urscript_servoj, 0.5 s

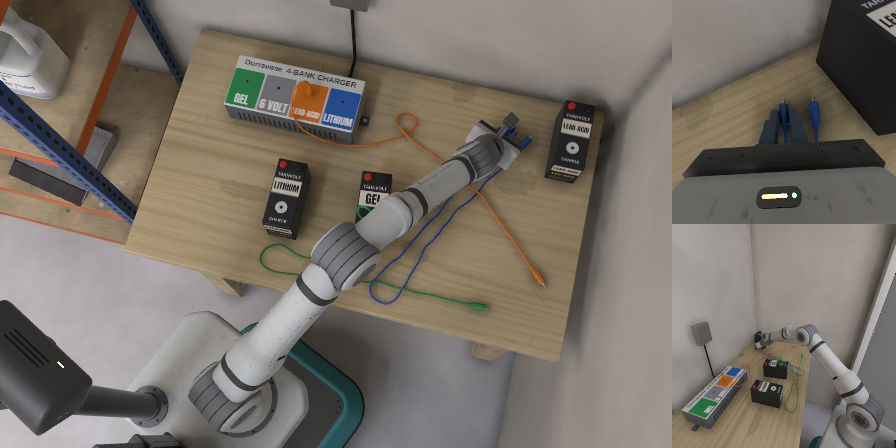R joints 11 51 69 25 15 150, 885 -129 16, 73 -3 -69, -4 -100 0, 14. Torso joints 369. Base. Camera 188 -281 1538, 19 21 -96, 61 -79 -6
servoj([0.1846, 0.8910, 1.2039, 0.4353, 0.2607, 2.6181])
rq_move(222)
set_torso([0.369])
set_base([0.000, 0.000, 0.0000])

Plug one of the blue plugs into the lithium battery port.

servoj([0.1723, 0.8195, 1.2311, 0.2991, 0.2998, 2.6691])
rq_move(254)
set_base([0.000, 0.000, -0.0002])
